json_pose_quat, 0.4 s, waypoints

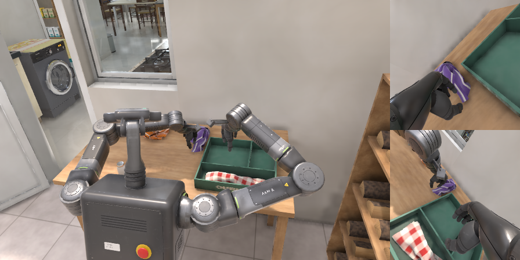R 492 -251 932, 0 0 -100, 94 34 0, 51, tips 15 14 124, 21 79 125, 4 79 126, -13 80 122, -27 82 109. L 637 -55 812, 0 0 -100, -97 26 0, 15, tips 15 -26 124, 15 -68 125, 6 -43 75, -10 -40 66, -22 -39 59. Base. Camera -451 -347 1605, 82 21 -53, 20 -98 -6
{"right": {"position": [0.492, -0.251, 0.932], "rotation": [0.001, 0.574, 0.819, 0.000], "gripper": 0.051, "thumb": [0.015, 0.014, 0.124], "index": [0.021, 0.079, 0.125], "middle": [0.004, 0.079, 0.126], "ring": [-0.013, 0.080, 0.122], "little": [-0.027, 0.082, 0.109]}, "left": {"position": [0.637, -0.055, 0.812], "rotation": [0.000, 0.608, -0.794, 0.003], "gripper": 0.015, "thumb": [0.015, -0.026, 0.124], "index": [0.015, -0.068, 0.125], "middle": [0.006, -0.043, 0.075], "ring": [-0.010, -0.040, 0.066], "little": [-0.022, -0.039, 0.059]}, "base": [0.000, 0.000, 0.000]}

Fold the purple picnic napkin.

{"right": {"position": [0.491, -0.251, 0.932], "gripper": 0.050}, "left": {"position": [0.660, -0.059, 0.788], "rotation": [-0.002, 0.657, -0.754, 0.002], "thumb": [0.015, -0.025, 0.124], "little": [-0.021, -0.039, 0.058]}}
